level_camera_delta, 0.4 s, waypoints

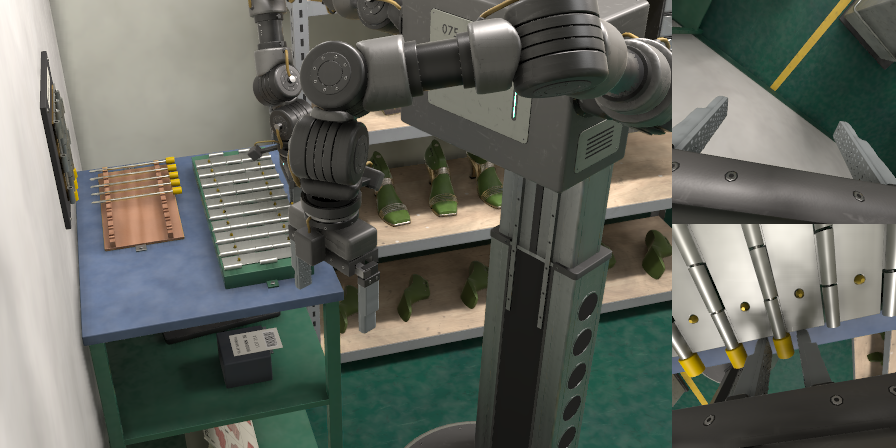R -110 1062 1745, 0 100 0, -25 0 97, 27. L -17 691 908, 0 100 0, 66 0 -75, 110. Base. Camera 1105, -1 54 84, 100 2 0

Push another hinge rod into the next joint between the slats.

R502492501 L500500500 B500500500
